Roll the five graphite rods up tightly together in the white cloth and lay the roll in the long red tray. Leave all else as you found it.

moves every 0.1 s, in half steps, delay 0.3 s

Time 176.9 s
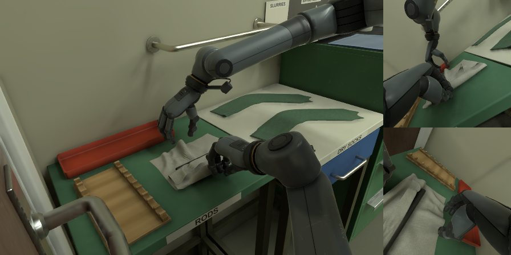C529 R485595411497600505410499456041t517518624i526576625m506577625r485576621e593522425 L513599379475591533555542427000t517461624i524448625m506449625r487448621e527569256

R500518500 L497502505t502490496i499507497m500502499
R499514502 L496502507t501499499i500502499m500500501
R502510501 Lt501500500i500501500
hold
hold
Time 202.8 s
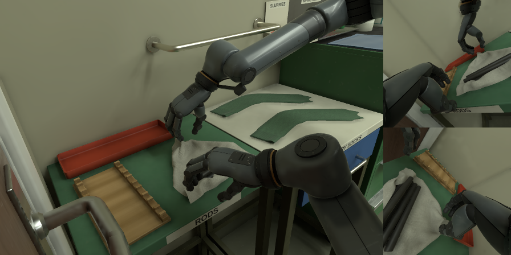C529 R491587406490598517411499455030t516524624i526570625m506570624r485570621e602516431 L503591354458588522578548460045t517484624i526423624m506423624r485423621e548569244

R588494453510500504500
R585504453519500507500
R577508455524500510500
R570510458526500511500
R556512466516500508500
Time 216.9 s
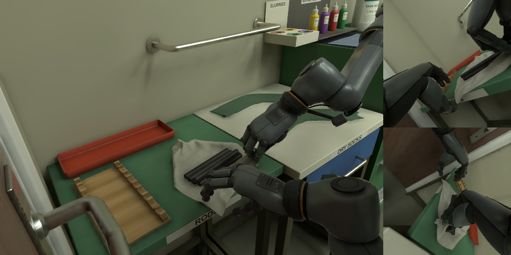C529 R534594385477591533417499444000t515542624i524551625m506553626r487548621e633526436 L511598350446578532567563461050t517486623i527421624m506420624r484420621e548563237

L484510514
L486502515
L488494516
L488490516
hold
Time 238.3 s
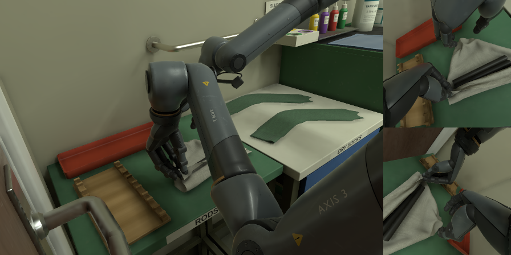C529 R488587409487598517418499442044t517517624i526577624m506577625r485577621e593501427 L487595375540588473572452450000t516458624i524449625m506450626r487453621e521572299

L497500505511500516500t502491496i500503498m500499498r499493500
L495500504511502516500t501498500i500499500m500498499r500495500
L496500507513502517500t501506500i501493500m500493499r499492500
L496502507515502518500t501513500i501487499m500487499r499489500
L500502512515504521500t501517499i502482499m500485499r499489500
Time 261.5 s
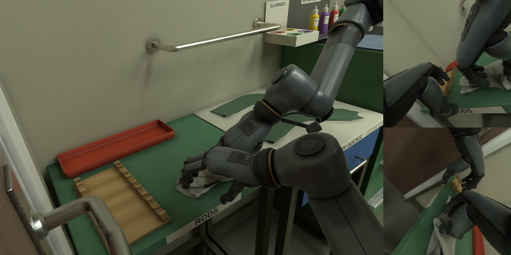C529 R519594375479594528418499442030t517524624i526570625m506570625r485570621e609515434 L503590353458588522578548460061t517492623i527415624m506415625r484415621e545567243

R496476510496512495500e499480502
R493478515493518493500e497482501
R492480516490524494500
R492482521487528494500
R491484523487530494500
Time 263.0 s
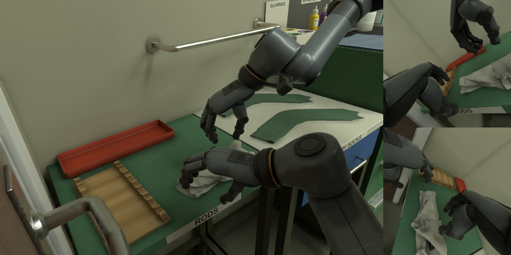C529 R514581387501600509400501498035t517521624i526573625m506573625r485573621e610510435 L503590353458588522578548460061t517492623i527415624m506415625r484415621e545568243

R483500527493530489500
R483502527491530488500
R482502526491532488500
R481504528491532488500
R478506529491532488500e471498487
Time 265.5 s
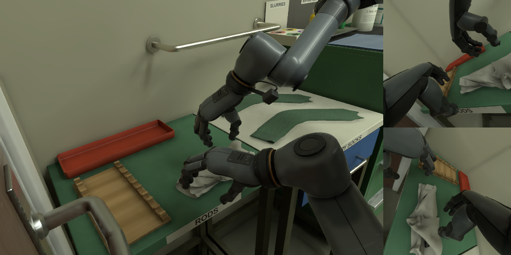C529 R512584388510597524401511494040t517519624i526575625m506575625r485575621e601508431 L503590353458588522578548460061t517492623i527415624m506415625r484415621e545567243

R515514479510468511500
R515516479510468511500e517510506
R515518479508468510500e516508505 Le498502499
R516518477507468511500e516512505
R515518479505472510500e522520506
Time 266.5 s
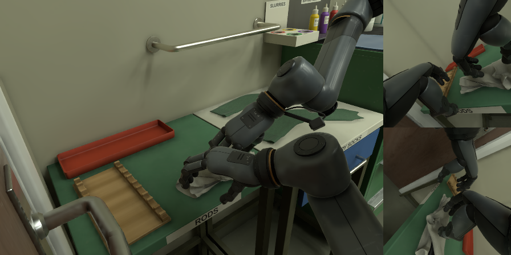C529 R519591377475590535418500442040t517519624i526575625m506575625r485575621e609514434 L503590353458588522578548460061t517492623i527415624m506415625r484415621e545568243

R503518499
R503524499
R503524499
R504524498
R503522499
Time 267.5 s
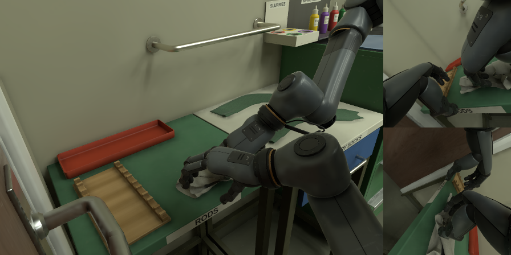C529 R519598377475590535418499442040t517519624i526575625m506575625r485575621e610520433 L503590353458588522578548460061t517492623i527415624m506415625r484415621e545568243

Rt500506500i499494500m500494500r500495500
Rt500505500i499494500m500494500r500495500
Rt500505500i499494500m500494500r500495500
Rt500504500i499494500m500494500r500495500
Rt500505500i499494500m500494500r500495500
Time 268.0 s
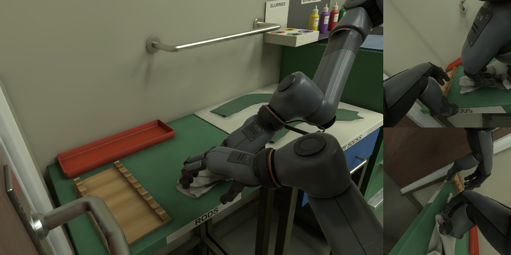C529 R519598377475590535418499442027t517525624i525569625m506568625r485570621e610520433 L503590353458588522578548460061t517492623i527415624m506415625r484415621e545568243

Rt500505500i499494500m500494500r500495500
Rt500505500i499493500m500494500r500495500
Rt500505499i499493499m500494499r500495500
Rt500506499i499493499m500494499r500495500
Rt500505500i499494500m500494500r500495500
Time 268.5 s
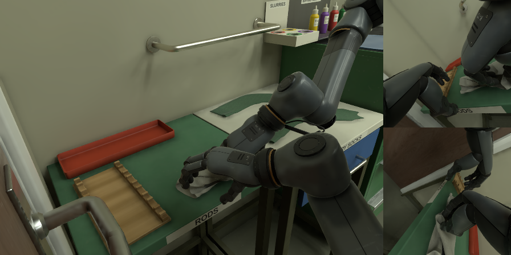C529 R519598377475590535418499442010t517532624i525559625m506559625r486562621e610520433 L503590353458588522578548460061t517492623i527415624m506415625r484415621e545568243

Ri500495500m500495500r500495500
Rt500504500i500495499m500495500r500495500
Rt500506500r500495500
Rt500507500r500494500
Rt502516495i499490497m500496498
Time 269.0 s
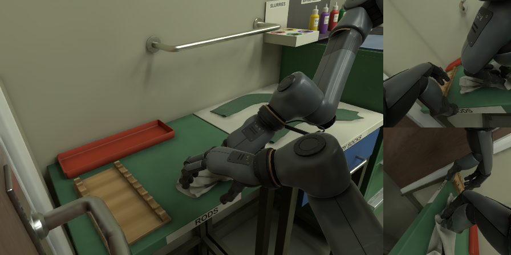C529 R519598377475590535418499442000t516537624i524552625m506550625r487554621e610520433 L503590353458588522578548460061t517492623i527415624m506415625r484415621e545568243

Rt505530487i499482492m500492495
Rt507539479i498476488m500489494
hold
hold
Rt507535481m500489494
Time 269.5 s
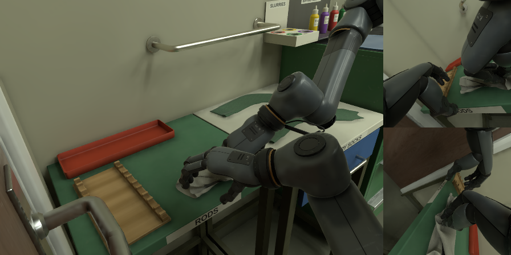C529 R519598377475590535418499442000t515541624i524551625m506547624r487548621e610520433 L503590353458588522578548460061t517492623i527415624m506415625r484415621e545568243

R501494498
R501482494
R500474493
R499472495
R497474498498500499500
R495474501495500497500e495472501
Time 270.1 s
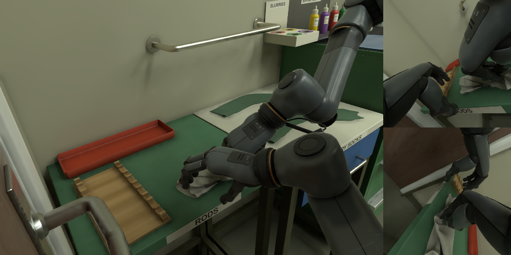C529 R519596376475590535418499442000t515542624i524551625m506548625r487548621e609519434 L503590353458588522578548460061t517492623i527415624m506415625r484415621e545568243

R495480501e496474502
R497490501
hold
hold
R494482506497500498500
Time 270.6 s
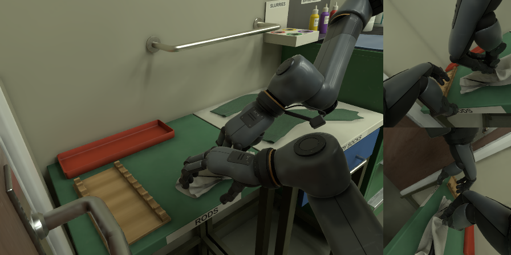C529 R518590375476591533418499442000t515542624i524551625m506548625r487548621e608513434 L503590353458588522578548460061t517492623i527415624m506415625r484415621e545568243

R488464512491500495500
R483456516490500494500
R481460519491500495500
R478462521491500495500
R475466525491500495500
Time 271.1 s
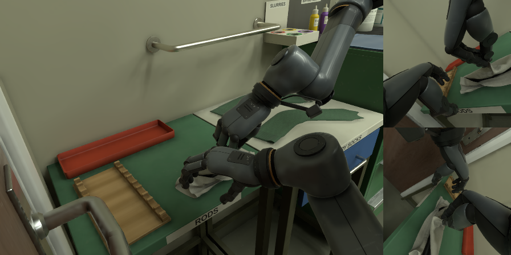C529 R517585377478593530418499442000t515542624i524551625m506548625r487548621e609509434 L503590353458588522578548460061t517492623i527415624m506415625r484415621e545568243

R474472527491500495500e489450491
R476480528491500495500
R476486528494500494500
R475490525494500494500
R483494516
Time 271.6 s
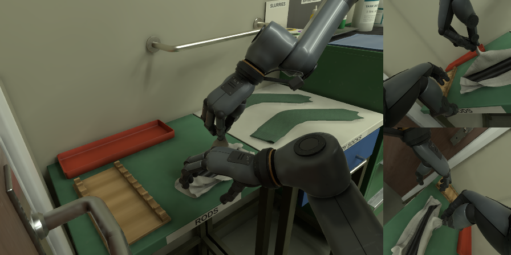C529 R511576383483596522418499442000t515542624i524551625m506548625r487548621e607496434 L503590353458588522578548460061t517492623i527415624m506415625r484415621e545568243

R494498506
hold
hold
hold
hold
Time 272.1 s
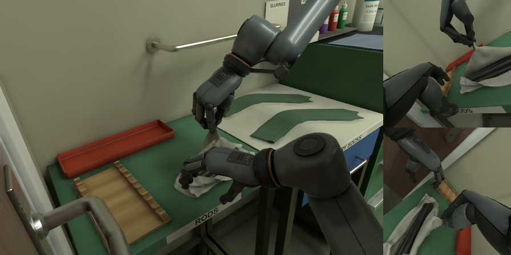C529 R507575387486597519418500442000t515542624i524551625m506548625r487548621e604489431 L503590353458588522578548460061t517492623i527415624m506415625r484415621e545568243

hold
R493498507498500499500 L508504521505512510500t500495500i500505500m500505500r500505500
R489498514 L516508543512526519500t500489500i499511500m500510500r501510500
R485500517497500498500 L518512546512528519500t500487500i499512500m500512500r501512500
R486500515 L516514543511526516500t500489500i499512500m500512500r501512500
R486498515497500498500 L515516537512524512500t500491500i499511500m500511500r501510500
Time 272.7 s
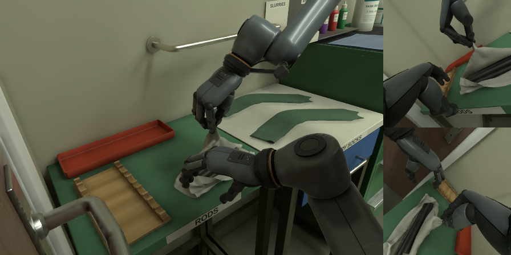C529 R506575388486597519418500442000t515542624i524551625m506548625r487548621e604489431 L503590355456586524576551458059t517491623i527416624m506416625r484416621e544568243

R487498513 L513516532512520512500t500492500i500504500m500505500r500505500
R488500512498500499500 L513518524511518509500t500498500i500504500m500504500r500504500
R488502512e487488490 L511518521507516507500t500497500r500502500
R489502510498500499500 L506512513t500499500
R492502509497500498500 L502504504502504501500t501491498i500505499m500503499
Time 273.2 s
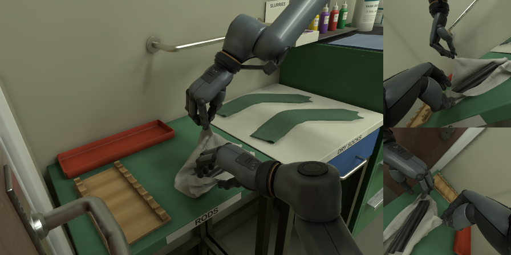C529 R502575392488598516418499442000t515542624i524551625m506548625r487548621e601485429 L507593367451576543556565449026t517475623i525433625m506433625r486433621e538567244

Lt500499500i500501500m500501500
R499500502 Li500499500
Lm500499500
hold
hold
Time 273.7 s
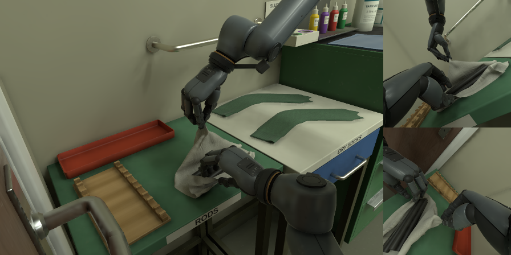C529 R500575394489598514418499442000t515542624i524551625m506548625r487548621e598483426 L509596370453573550550569447018t517470623i525436624m506436625r486435621e535566245

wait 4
L496508502
L491514506
L490512508
L493506507
L495504509
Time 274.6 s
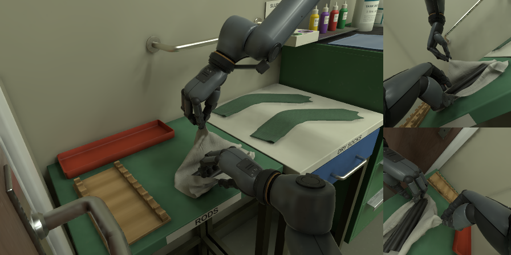C529 R500575394489598514418499442000t515542624i524551625m506548625r487548621e598483426 L508597370453573550550569447020t517472623i525435624m506435624r486435621e535566245

L495502509t500497500i500502500m500502500r500502500
Li500501500m500501500r500505500
L501502503t501490498i500505499m500503500r500505500
Lt500497500i500504500m500504500r500503500
L503502499t501494498i500504499m500502499r500503500
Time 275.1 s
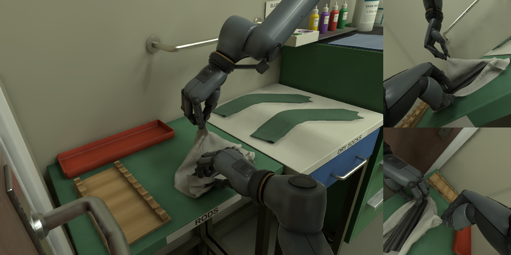C529 R500575394489598514418499442000t515542624i524551625m506548625r487548621e598483426 L506599372453573550550569447018t517470623i525436624m506436624r486436621e535567247

L501504498t500502501i500499501m500501500
Lt500499501i500503501m500504501r500505500
L500504500r500505500
Lt500497501i499506500m500505500r500505500
L502502501t500496500i499507499m500506499r500505500
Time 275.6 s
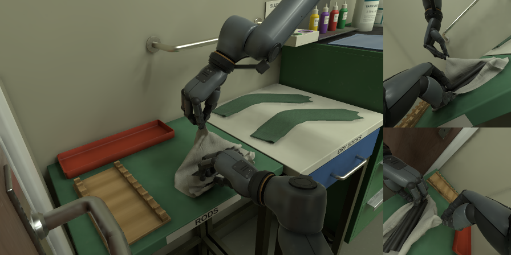C529 R500575394489598514418499442000t515542624i524551625m506548625r487548621e598483426 L507599372453573550550569447009t517465623i525440625m506440625r486442621e535568248

L502500501t500495500i499507500m500506500r500505500
L502492501t500495500i499506500m500505500r500505500
L504484500t500495500i500506499m500505500
L504480500t500493499m500505499e497498501
L506478501t501488496i499507497m500503498e497498501
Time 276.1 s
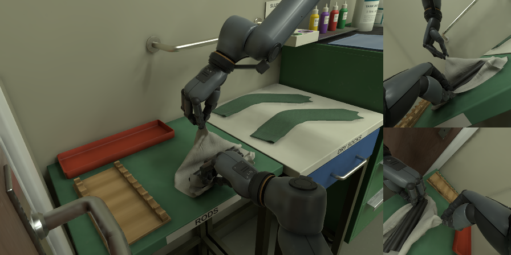C529 R500575394489598514418499442000t515542624i524551625m506548625r487548621e598483426 L507600372453573550550569447000t517462624i524447625m506448625r487450621e535568248

L504480500t503474490i499515494m500507496
L504482500t506463481i498522489m500511493
L502488501t507462480i498523489m500512494
hold
hold
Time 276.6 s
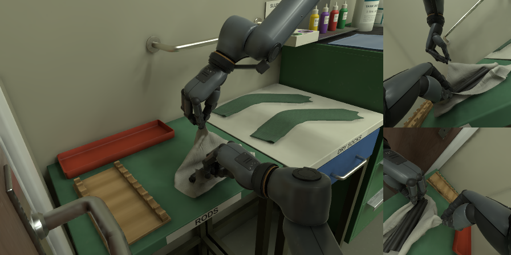C529 R500575394489598514418499442000t515542624i524551625m506548625r487548621e598483426 L508595373453573550550569447000t515459624i524450625m506450625r487452621e535567247

hold
hold
hold
hold
hold
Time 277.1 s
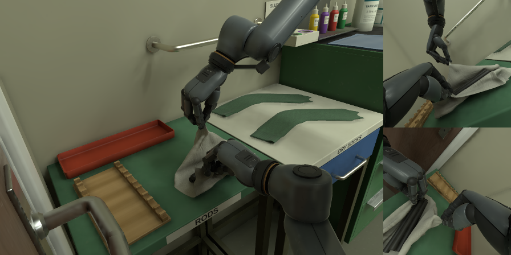C529 R500575394489598514418499442000t515542624i524551625m506548625r487548621e598483426 L508594373453573550550569447000t514457623i524452624m506449625r487452621e535567247

R498500503 L503486507
R495500504 L505472510
R495500504498500499500 L505470515
R495500504 L501478517
R494500506498500499500 L494484522498500499500
R496500507 L490488524495500497500
R496500507 L487496525495500497500
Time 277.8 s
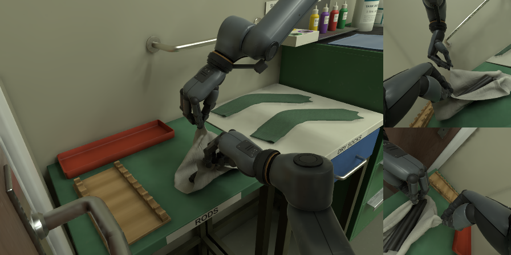C529 R499575395490599513418499442000t515542624i524551625m506548625r487548621e597483426 L509589375453573550550569447000t514457623i524452624m506449625r487452621e536569249

R497500505498500499500 L487502525496500495500
R498500503 L485510524
L487514520497500498500e488506523
L490514517497500498500e489504519
L492512514e493504515
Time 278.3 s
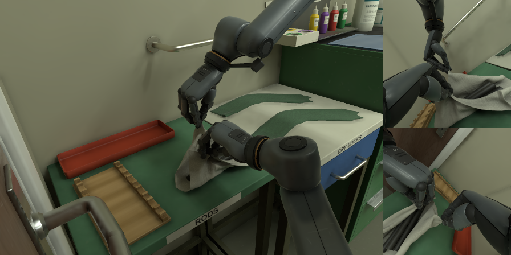C529 R498575396490599512418499442000t515542624i524551625m506548625r487548621e597484426 L506588382455576547552565445000t514457623i524452624m506449625r487452621e534572257

L491514511499500497500e497502512
L493514507e496502510
L497508505498500499500
Lm500513493
hold
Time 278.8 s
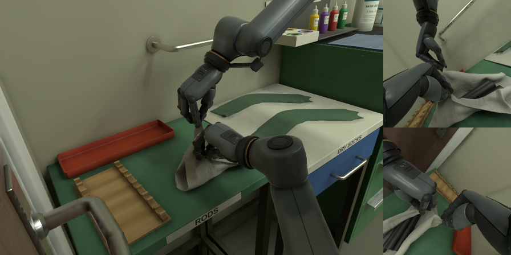C529 R498575396490599512418499442000t515542624i524551625m506548625r487548621e597484426 L503591386457577546554563444000t514457623i524452624m506449625r487452621e532573260

hold
hold
hold
hold
hold
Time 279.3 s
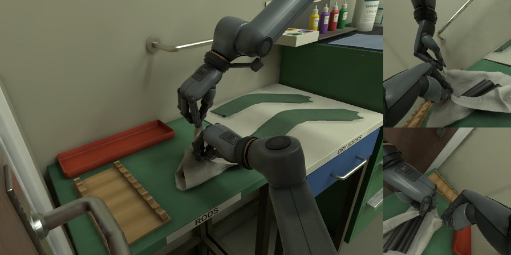C529 R498575396490599512418499442000t515542624i524551625m506548625r487548621e597484426 L503592386457578545554563444000t513457623i524453624m506449625r487452621e532573261

hold
hold
hold
hold
hold
hold
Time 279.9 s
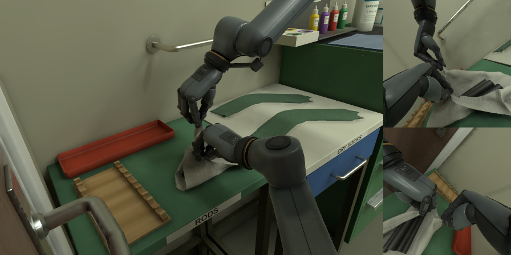C529 R498575396490599512418499442000t515542624i524551625m506548625r487548621e597484426 L503592386457578545554563444000t513457623i524453624m506449625r487452621e532573261

hold
hold
hold
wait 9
L511496490500496500500
L521492480498492499500
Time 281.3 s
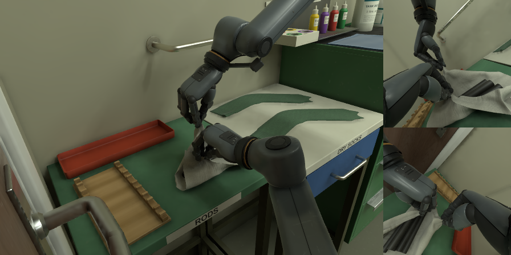C529 R498575396490599512418499442000t515542624i524551625m506548625r487548621e597484426 L503592386457578545554563444000t513457623i524453624m506449626r487452621e532573261

L527496479497490498500
L527502479496490495500
L526512481496488495500
L525520482496486495500t509469483
R501500498 L517526487496486495500
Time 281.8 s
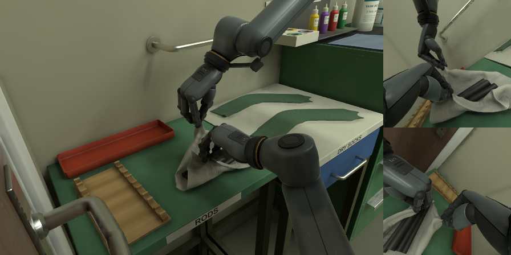C529 R498575396490599512418499442000t515542624i524551625m506548625r487548621e597484426 L507591382455579542558561446000t513453622i523456622m506446627r487452621e536574260

R503498495 L511528493496488495500
R506496494 L505526499497492498500
R507494493e502484497 L502520501498496499500
R509494489 L499512502500498500500
R510496487 L496508502
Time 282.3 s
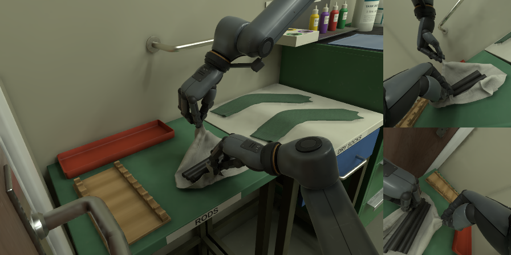C529 R499575396490599512418499442000t515542624i524551625m506548625r487548621e597483426 L512598379455582534566557451000t513452622i523456622m506445627r487452621e544577261

R507498493
R504498498
hold
hold
hold
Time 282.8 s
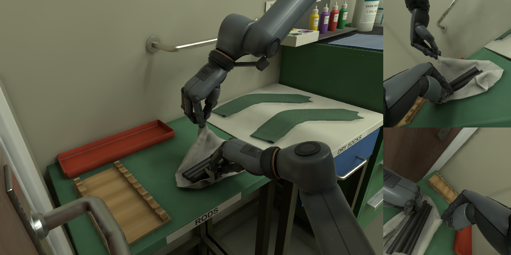C529 R500574394490599512418499442000t515542624i524551625m506548625r487548621e598481426 L512600379454582533567557452000t513452622i523457622m506445627r487452621e544577262

hold
hold
hold
hold
hold
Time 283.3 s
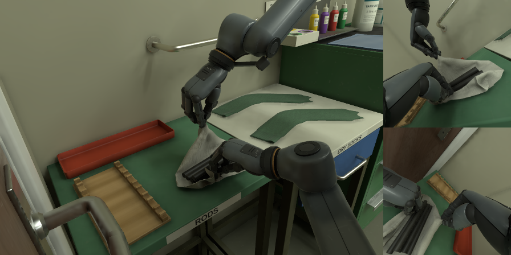C529 R501574394490599512418499442000t515542624i524551625m506548625r487548621e598481426 L512600379454583533567556452000t513452622i523457622m506445627r487452621e544577262

hold
hold
hold
hold
hold
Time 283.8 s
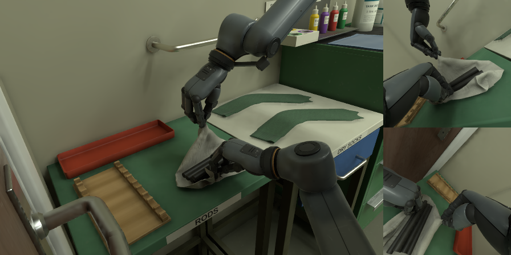C529 R501574394490599512418499442000t515542624i524551625m506548625r487548621e598481426 L512600379454583533567556452000t513452622i523457622m506445627r487452621e544577262

hold
hold
hold
hold
hold
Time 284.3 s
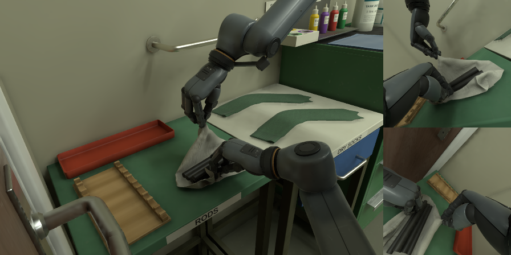C529 R501574394490599512418499442000t515542624i524551625m506548625r487548621e598481426 L512600379454583533567556452000t513452622i523457622m506445627r487452621e544577262

hold
hold
hold
hold
hold
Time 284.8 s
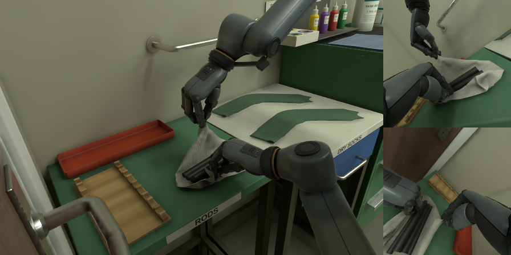C529 R501574394490599512418499442000t515542624i524551625m506548625r487548621e598481426 L512600379454583533567556452000t513452622i523457622m506445627r487452621e544577262

R503494495
R507490493
R508488491
R511488490
R511488490
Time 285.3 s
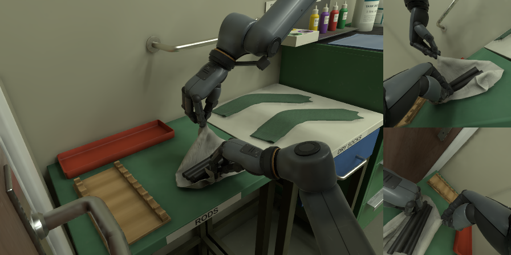C529 R501573393490599512418499442000t515542624i524551625m506548625r487548621e598480426 L511600379454583533567556452000t513452622i523457622m506445627r487452621e544577262

R509490489
R509492489
R512492488
R513496487
R513498487
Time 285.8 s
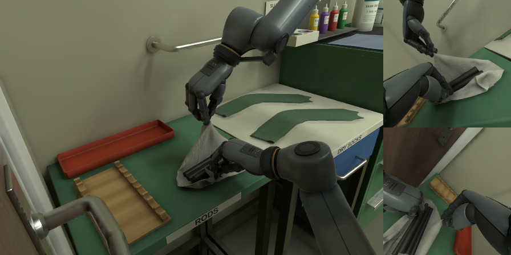C529 R504570390490599512418499442000t515542624i524551625m506548625r487548621e600478426 L512600379454583533567556452000t513452622i523457622m506445627r487452621e544577262

R515500483
R514500485
R514502485
R513502487
R512504488
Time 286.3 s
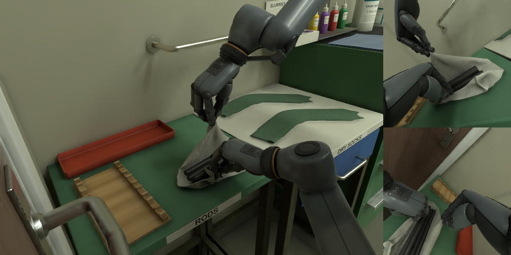C529 R507570386490599512419499442000t515542623i524551625m506548625r487548621e603479428 L512600379454583533567556452000t513452622i523457622m506445627r487452621e544577262

R509504489
R506504494
Re500502500
hold
hold
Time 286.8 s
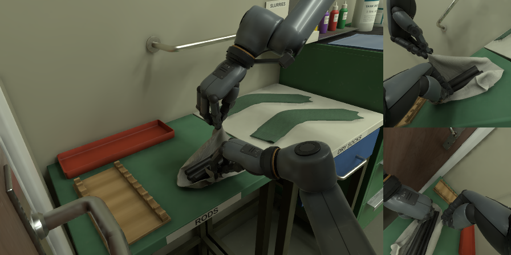C529 R510571384490599512418499442000t515543623i524551625m506548625r487548621e604481429 L512600379454583533567556452000t513452622i523457622m506445627r487452621e544577262

hold
hold
R498496496
R497494493
R497494493
R498494492
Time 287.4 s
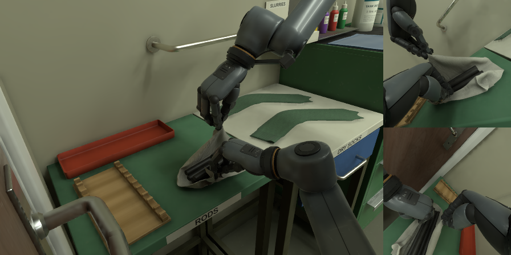C529 R510571384490599512418499442000t515543623i524551625m506548625r487548621e605481429 L512600379454583533567556452000t513452622i523457622m506445627r487452621e544577262

R500496493
R502496492
R505496491
R505496491
hold
